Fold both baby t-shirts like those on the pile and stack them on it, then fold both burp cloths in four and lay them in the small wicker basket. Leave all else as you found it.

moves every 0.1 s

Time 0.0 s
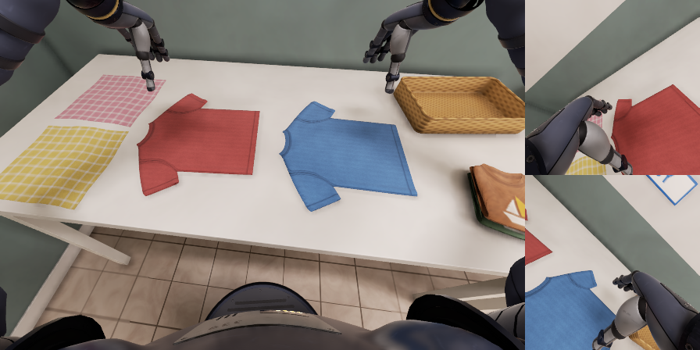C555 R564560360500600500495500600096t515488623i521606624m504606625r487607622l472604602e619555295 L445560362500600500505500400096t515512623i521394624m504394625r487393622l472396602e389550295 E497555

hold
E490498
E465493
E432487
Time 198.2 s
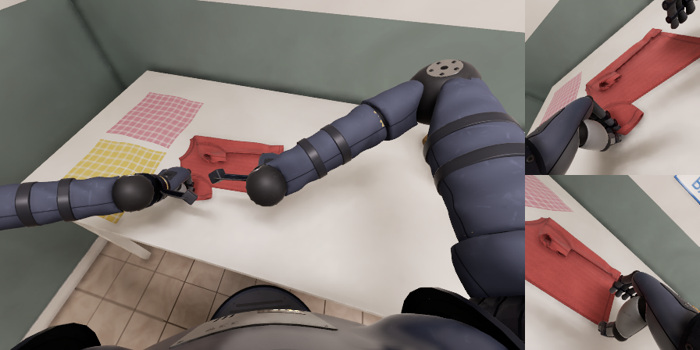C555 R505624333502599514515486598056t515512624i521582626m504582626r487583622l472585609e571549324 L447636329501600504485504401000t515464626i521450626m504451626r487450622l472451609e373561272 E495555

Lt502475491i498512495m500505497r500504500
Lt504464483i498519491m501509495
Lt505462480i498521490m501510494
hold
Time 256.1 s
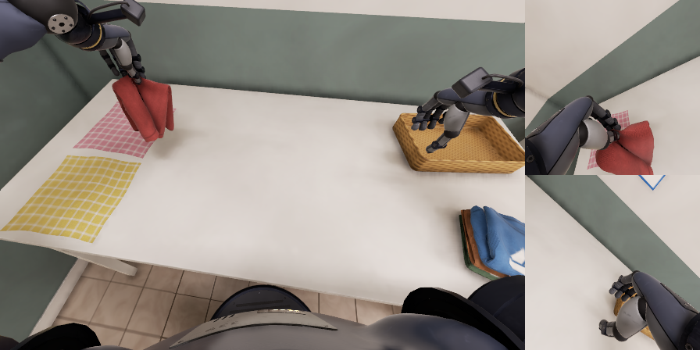C555 R588579332500600500504500600051t515514624i521579625m504579625r488580621l472582609e639553252 L429567369498599514515515402000t513460625i522448626m504445627r487453622l472451609e377534276 E495555

R501500499 B500500448
B500500443
L501499500 B500500438
B500500434
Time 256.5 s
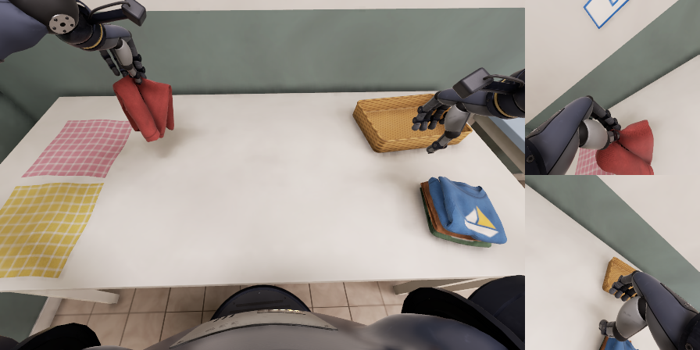C555 R588579331500600500504500600051t515514624i521579625m504579625r488580621l472582609e639553253 L429567369498599514515515402000t513460625i522448626m504445627r487453622l472451609e377534276 E495555

B500500430
B500500426
B500500423
L501500500 B500500421
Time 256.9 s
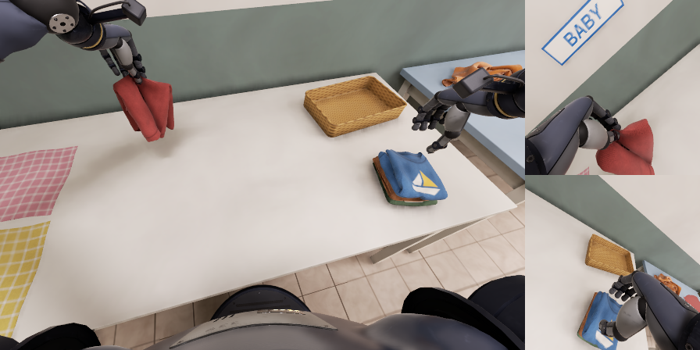C555 R588579331500600500504500600051t515514624i521579625m504579625r488580621l472582609e639553253 L429567369497599514515515402000t513460625i522448626m504445627r487453622l472451609e377534275 E495555

B500500420
B500500418
B500500417
R501499499 B500500417
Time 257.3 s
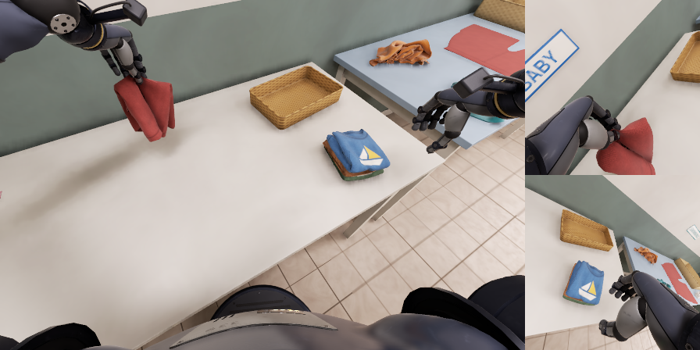C555 R588579331500600500504500600051t515514624i521579625m504579625r488580621l472582609e639553253 L429568369497599514515514402000t513460625i522448626m504446627r487453622l472451609e377534275 E495555

B500500418
B500500419
B500500421
R499500500 B500500423
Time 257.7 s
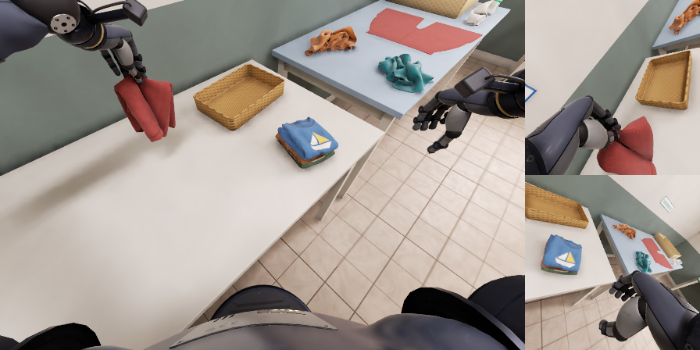C555 R588579331500600500504500600051t515514624i521579625m504579625r488580621l472582609e639553253 L429568369497599514515514402000t514460625i522448626m504446627r487453622l472451609e377534275 E495555

B500500426
B500500430
B500500434
L499499499 B500500438
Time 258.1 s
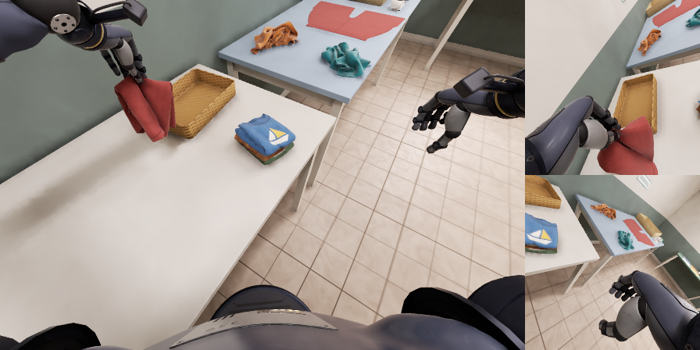C555 R588579331500600500504500600051t515514624i521579625m504579625r488580621l472582609e639553252 L429568369497599514515514402000t514460625i522448626m504446627r487453622l472451609e377534276 E495555

B500500442
B500500448
B500500454
B500500460
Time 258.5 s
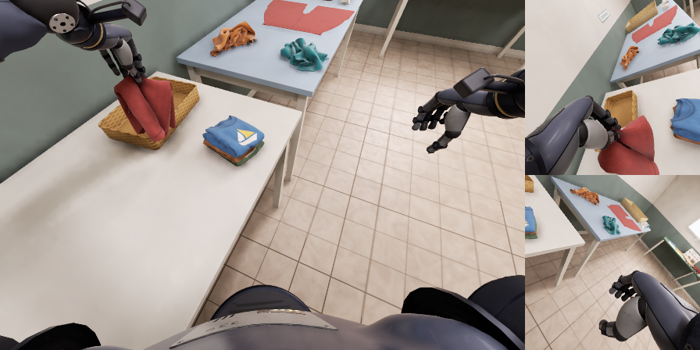C555 R588579331500600500504500600051t515514624i521579625m504579625r488580621l472582609e639553251 L429567369497599514515515402000t514460625i522447626m504446627r487453622l472451609e378534277 E495555

R499500500 L499500499 B500500465
B500500472
B500500479
R499499501 L499500500 B500500486
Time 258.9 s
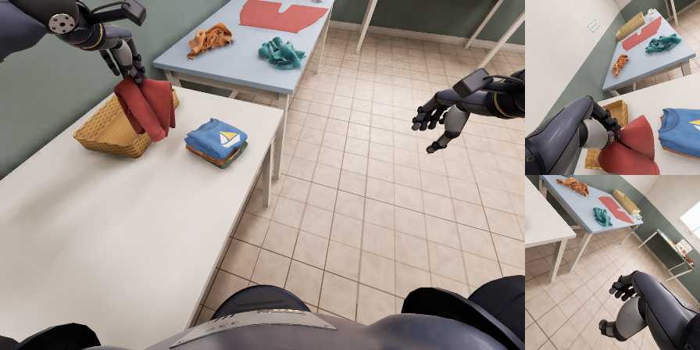C555 R588579331500600500504500600051t515514624i521579625m504579625r488580621l472582609e639553250 L429567369497599514515515402000t514460625i522447626m504446627r487453622l472451609e378534278 E495555

L498500500 B500500492
hold
R499500500
hold
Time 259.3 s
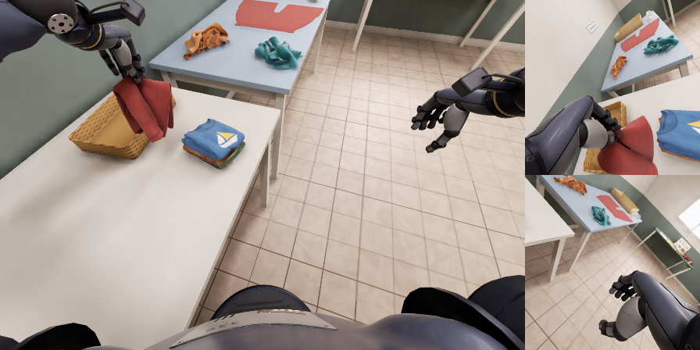C555 R588579332500600500504500600051t515514624i521579625m504579625r488580621l472582609e640553250 L428567369497599514515515402000t514460625i522447626m504446627r487453622l472451609e378534279 E495555

hold
hold
hold
hold
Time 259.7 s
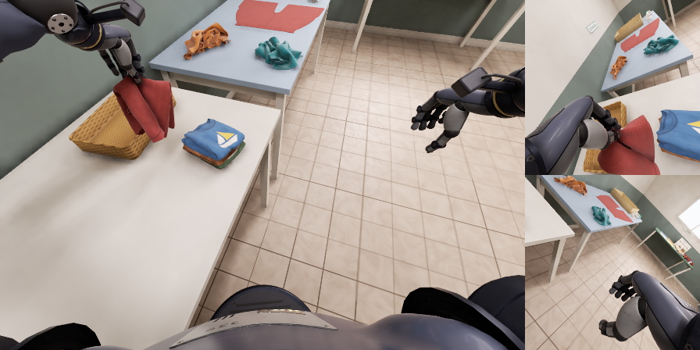C555 R588579332500600500504500600051t515514624i521579625m504579625r488580621l472582609e640553250 L428567369497599514515515402000t514460625i522447626m504446627r487453622l472451609e378534279 E495555

hold
hold
hold
hold
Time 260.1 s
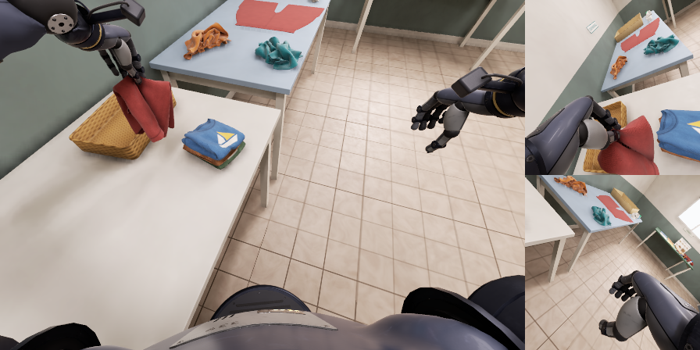C555 R588579332500600500504500600051t515514624i521579625m504579625r488580621l472582609e640553250 L428567369497599514515515402000t514460625i522447626m504446627r487453622l472451609e378534279 E495555

hold
hold
hold
hold
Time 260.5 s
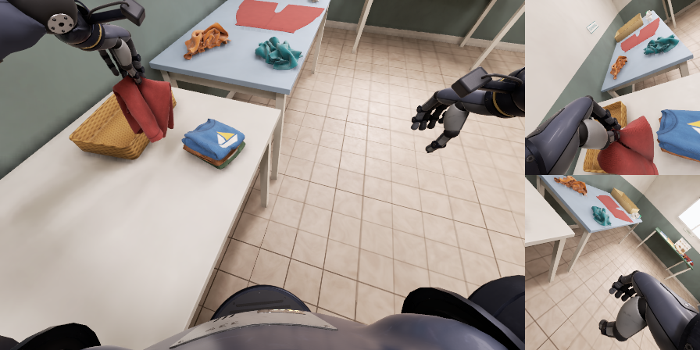C555 R588579332500600500504500600051t515514624i521579625m504579625r488580621l472582609e640553250 L428567369497599514515515402000t514460625i522447626m504446627r487453622l472451609e378534279 E495555

hold
hold
hold
hold
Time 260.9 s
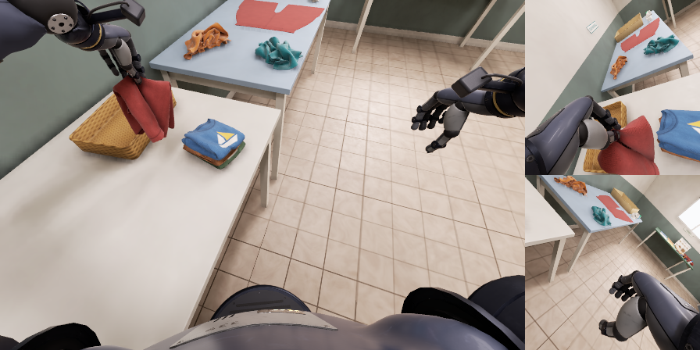C555 R588579332500600500504500600051t515514624i521579625m504579625r488580621l472582609e640553250 L428567369497599514515515402000t514460625i522447626m504446627r487453622l472451609e378534279 E495555

hold
hold
hold
hold
hold
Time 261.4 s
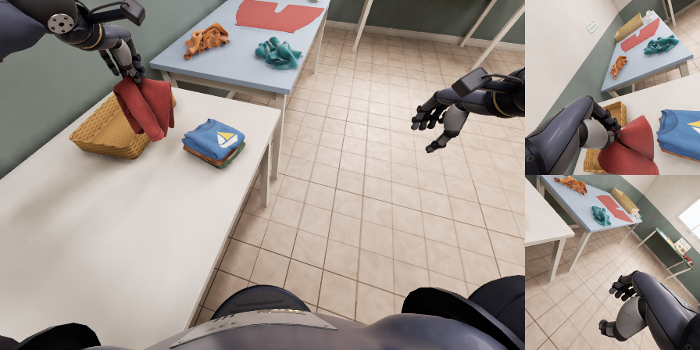C555 R588579332500600500504500600051t515514624i521579625m504579625r488580621l472582609e640553250 L428567369497599514515515402000t514460625i522447626m504446627r487453622l472451609e378534279 E495555

L501500504500499501500
L503500509500497502500
L504500512500496503500
L504500514500495503500
